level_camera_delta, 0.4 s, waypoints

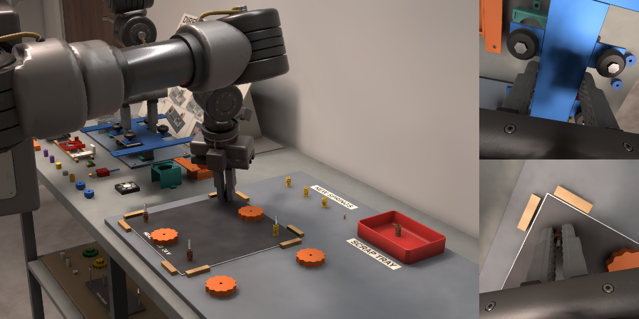R -29 561 1293, 6 98 19, 95 0 -30, 9. L -206 482 1420, 0 100 0, -85 0 -52, 44. Camera 1456, 0 36 93, 100 1 0

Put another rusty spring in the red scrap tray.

R500470500499500500496 L500499500500501500490
